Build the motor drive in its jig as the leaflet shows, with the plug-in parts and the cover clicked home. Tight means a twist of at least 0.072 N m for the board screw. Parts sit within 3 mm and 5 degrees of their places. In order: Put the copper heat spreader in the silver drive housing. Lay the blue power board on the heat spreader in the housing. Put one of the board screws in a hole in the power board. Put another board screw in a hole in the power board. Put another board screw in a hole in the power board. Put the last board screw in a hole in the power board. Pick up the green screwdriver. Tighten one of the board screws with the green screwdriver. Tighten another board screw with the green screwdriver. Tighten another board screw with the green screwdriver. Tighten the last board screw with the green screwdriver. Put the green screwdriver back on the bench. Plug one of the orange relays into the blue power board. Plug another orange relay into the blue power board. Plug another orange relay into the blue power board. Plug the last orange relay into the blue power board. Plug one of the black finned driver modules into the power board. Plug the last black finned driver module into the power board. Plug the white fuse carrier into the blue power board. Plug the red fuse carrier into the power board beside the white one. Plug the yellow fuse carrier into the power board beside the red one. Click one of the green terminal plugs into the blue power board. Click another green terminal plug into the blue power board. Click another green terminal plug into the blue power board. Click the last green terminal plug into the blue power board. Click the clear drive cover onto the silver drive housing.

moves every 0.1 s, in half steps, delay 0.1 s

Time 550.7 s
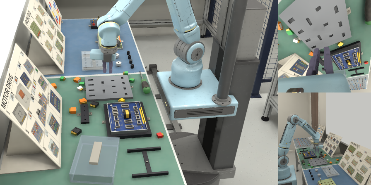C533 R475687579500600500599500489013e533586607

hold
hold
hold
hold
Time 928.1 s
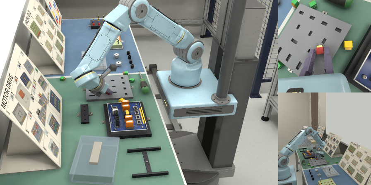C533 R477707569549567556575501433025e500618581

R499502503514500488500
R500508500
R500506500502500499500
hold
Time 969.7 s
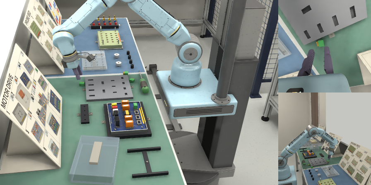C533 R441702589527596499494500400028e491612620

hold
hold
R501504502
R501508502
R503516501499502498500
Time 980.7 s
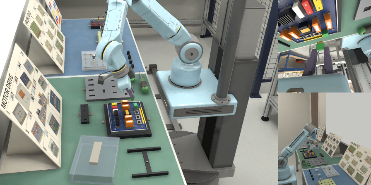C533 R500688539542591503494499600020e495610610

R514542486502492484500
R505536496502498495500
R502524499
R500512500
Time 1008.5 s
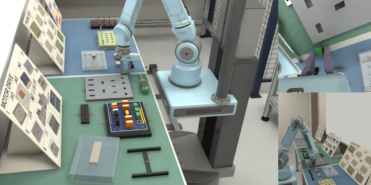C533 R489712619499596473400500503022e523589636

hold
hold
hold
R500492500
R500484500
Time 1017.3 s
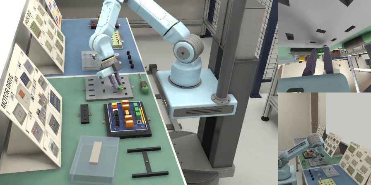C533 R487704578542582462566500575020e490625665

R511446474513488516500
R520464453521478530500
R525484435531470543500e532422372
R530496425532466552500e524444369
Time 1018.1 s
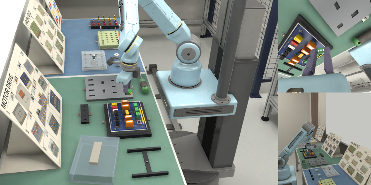C533 R496694553491600503533500594020e499604626

R520496429511470554500e510508398
R522498433508472551500e530500399
R523498430506472552500e550494395
R523496430502470553500e560494399
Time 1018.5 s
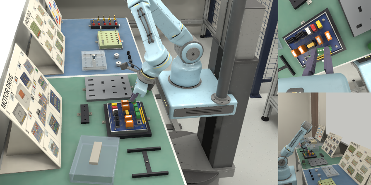C533 R501693537452587505511500599020e503605602

R522496428500470552500e562500403
R522498433498474548500e558508411
R518506445497478540500e546516423
R511524469499486524500e520522444
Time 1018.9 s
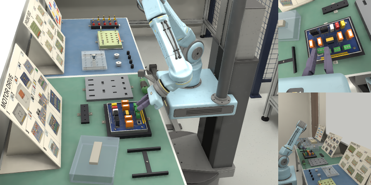C533 R506692522423563492490501599020e516605581

R504532488500494511500
R500528496
R500516500
hold
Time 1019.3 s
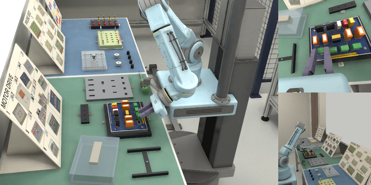C533 R507698519419557488485500599020e519609572

hold
R500502500
hold
hold
hold
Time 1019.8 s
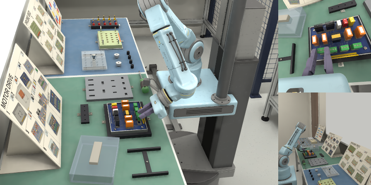C533 R507698519419557488486500599020e518610572

R500504500
R500508500
R500510500
R500508500498500501500
R500508500
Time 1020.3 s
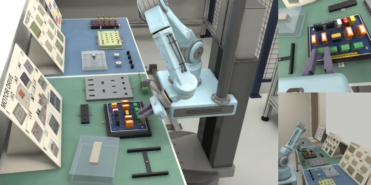C533 R507699519419557488486500599020e518610571

R500510500
R500514500
R500516500
R500518500
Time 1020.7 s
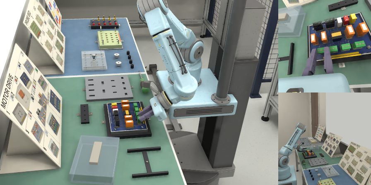C533 R507701519418556488486501599020e518611569

hold
R500510500
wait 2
R500508500
R500504500
R500502500
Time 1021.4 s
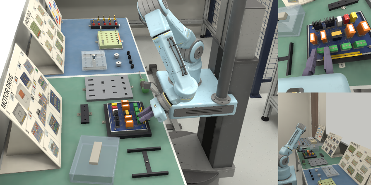C533 R507702519418556488486501599020e518612569

R500498500
hold
hold
R500498500500500500510
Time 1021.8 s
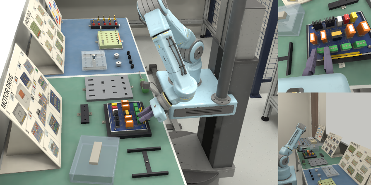C533 R507702519419557488486500599020e518612569

R500498500500500500505
hold
hold
hold
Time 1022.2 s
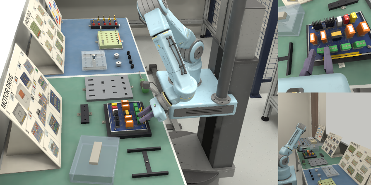C533 R507702519419557488486500599025e518612569

hold
R500492500
R500484500
R499474498500500496500
R499470498502500488475e488482533
R497480497506500472500
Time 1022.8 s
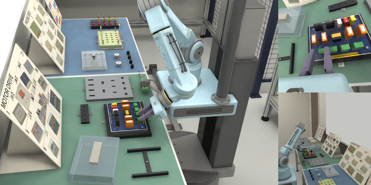C533 R507699519419557488486500599025e518609572

R495496493508500456500
R494504492508500445500
R496504491509500442500e431526548
R496506491507500454500e440532533
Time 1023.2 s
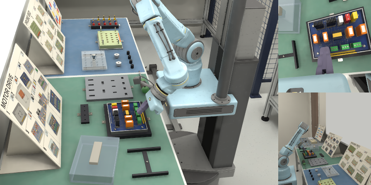C533 R506696518440580491486500599000e509609582

R498508494504500468500
R501514497501500482500
R499518498
R500514500
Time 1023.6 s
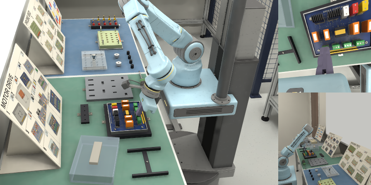C533 R506698516462592494486500599000e500614587

R500508500
R500510500
R500514500
R500514500
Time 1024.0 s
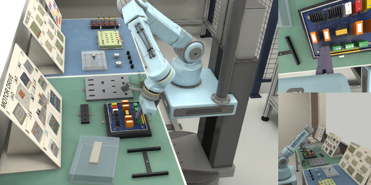C533 R506701516462592494486501599000e499616586

R500514500502500499500
R500516500
R500518500
hold
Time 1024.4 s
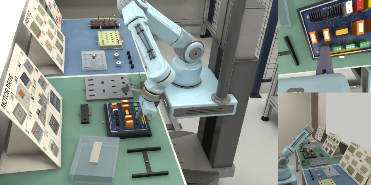C533 R506701516462592494486500599000e499616586

hold
R500510500
R500502500
R497486497501504497500
R494470490500512496500
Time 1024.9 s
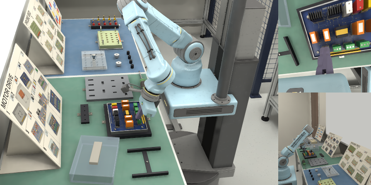C533 R506701516462593495486500599000e499616586

R486470476500530489500e496508491
R475482461499546481537e487530475
R464490445498562475500e487544462
R461490438496572474500e486550456
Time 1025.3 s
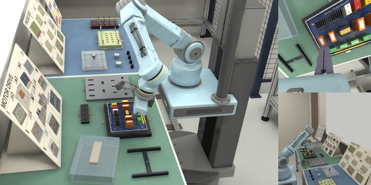C533 R502696511470595501507501600000e498618584

R459492433490576472500
R459492433485574474500
R459490428482576477500
R459492428479574481500e490550470
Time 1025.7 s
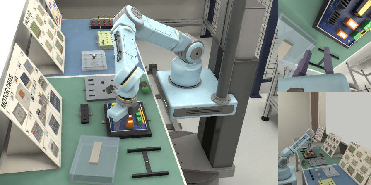C533 R492694495496600503565500576037e496629575

R457490427476576484500e489548474
R455490428473574487500
R455490428472572490500
R455490434474568494500
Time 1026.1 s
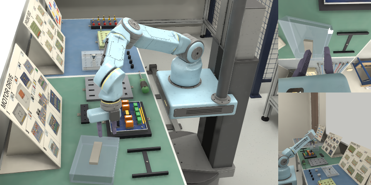C533 R483691479504599484596501528037e494639568

R466494449478554498500
R477498466486536502500
R488508481492518501500
R497514493
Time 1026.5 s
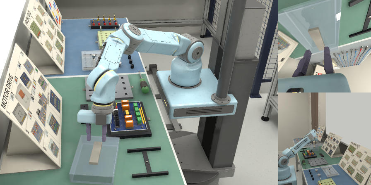C533 R476691469498595470600500493037e495643564

hold
R500502500
hold
hold
hold
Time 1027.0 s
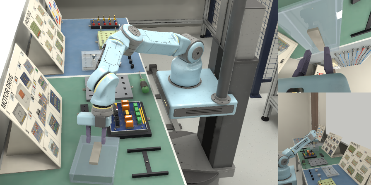C533 R476692469497595470600501492037e495644564

R500502500
R502508499
R500518496
R499526492
R500532489e495528493
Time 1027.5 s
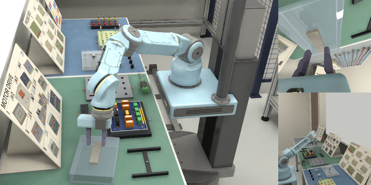C533 R476694469497595470600501492037e495644564

R501534491e495526493
R498526494
R498516496
R495508498
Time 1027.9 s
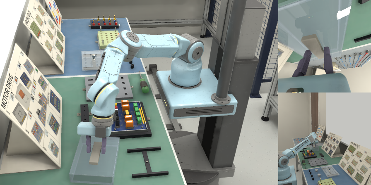C533 R476701467497595470600501493037e494649562

R493502499
R496500500
hold
R500500500500500500463
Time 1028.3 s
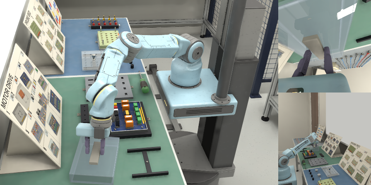C533 R475702466497595470600501493037e494650561

hold
hold
hold
hold
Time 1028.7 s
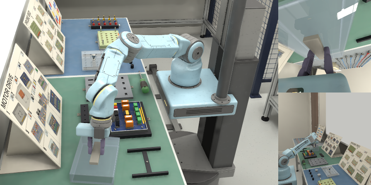C533 R475702466497595470600501492028e494650561

hold
R500494500
R500484500
R501462502
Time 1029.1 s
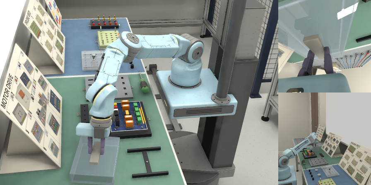C533 R475701466497595470600501492027e494650561

R502442504498502501500
R502434510498514501500
R504442520500528500500
R506462530500544500500e498456531
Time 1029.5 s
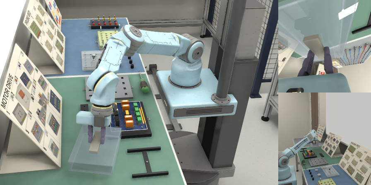C533 R475689468495595469599501485027e496644563

R508482540500558500500e493458535
R508494546502564499500
R510496550502570499500
R511498554500576500500
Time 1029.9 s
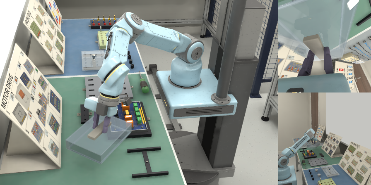C533 R477686477482595475582501443027e496634570

R512500556500578500500
R514500559502580499500e518462517
R514498559502582499500e518468512
R514498561500584500500e519470509
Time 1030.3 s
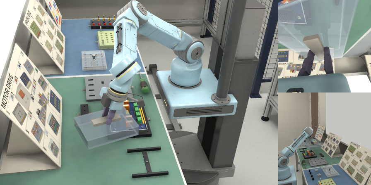C533 R480686490470595489536500407027e500624575

R516500560500582500500e519474509
R516500560502580499500e516478507
R518498560501582497500e512480508
R520498559502582499500e510482509
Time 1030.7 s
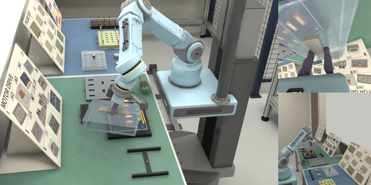C533 R483686503469595508475500403027e503618577

R518500560502584499500
R519500557500580500500
R519498557499580498500
R519498557499578498500e494490526
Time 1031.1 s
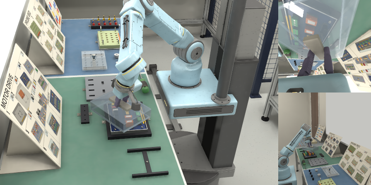C533 R488686516479595524423499436027e505614580

R517500551500574500500e490492528
R514504540502558499500
R512516523501536497500
R505524513499518498500
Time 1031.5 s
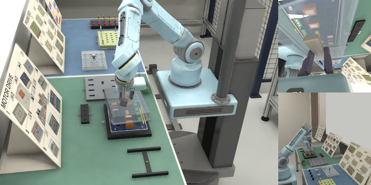C533 R491686526493595531402499480027e504611586

R502522504
R500514500500502500500
hold
hold
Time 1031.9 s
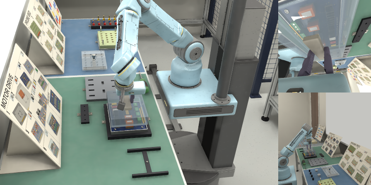C533 R491691527495595531401500485027e502613586

hold
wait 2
R500506500501500502500
R500514500502500504500
R501516502502500504500
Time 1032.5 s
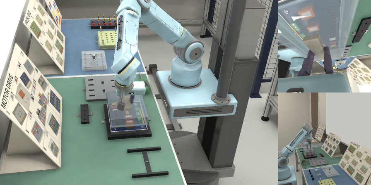C533 R491691527495595531401499486027e502613586

R501514502502500504500
R500510500
hold
R502502499
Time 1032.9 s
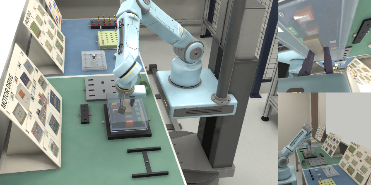C533 R491695527492594532401497485027e502614585

R503500497
R505500496
hold
R502502499499498498500
